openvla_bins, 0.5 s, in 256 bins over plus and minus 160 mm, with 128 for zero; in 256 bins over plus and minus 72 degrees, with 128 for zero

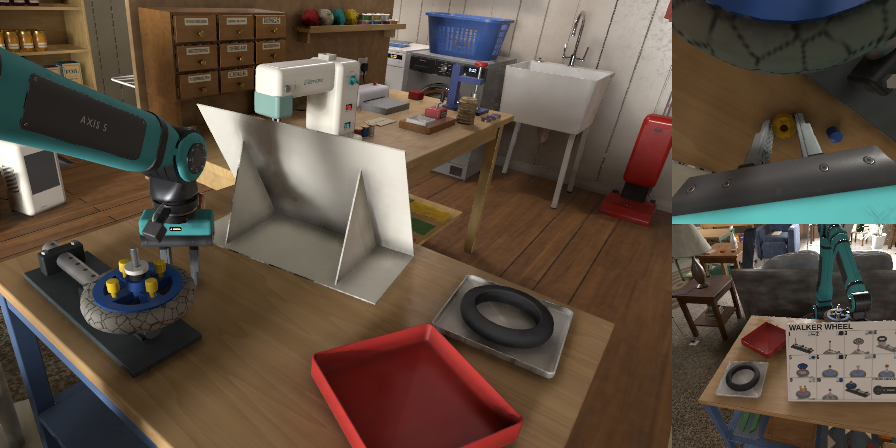R -265 92 823, -7 89 44, -99 0 -16, 31. Camera 488, 7 -89 -45

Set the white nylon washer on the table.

128 122 125 128 128 128 104
